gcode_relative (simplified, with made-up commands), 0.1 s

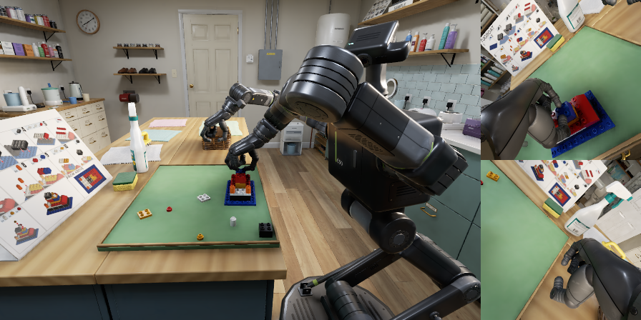R 513 -294 113, 4 1 -100, 99 10 4, 12, tips 18 28 106, 17 66 107, 6 43 74, -10 40 66, -21 39 60. L 431 -59 82, 4 -1 -100, -99 14 -4, 8, tips 18 -31 106, 18 -62 109, 7 -45 62, -10 -43 56, -22 -41 51. Base. Camera 513 646 392, -11 -93 -35, -99 11 1

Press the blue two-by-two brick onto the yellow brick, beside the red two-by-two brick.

T1 G91 G1 X0.0 Y0.0 Z0.0 A0.0 B0.0 C0.0 S12.7
T2 G91 G1 X0.6 Y-0.9 Z-0.6 A0.0 B0.0 C0.0 S0.0
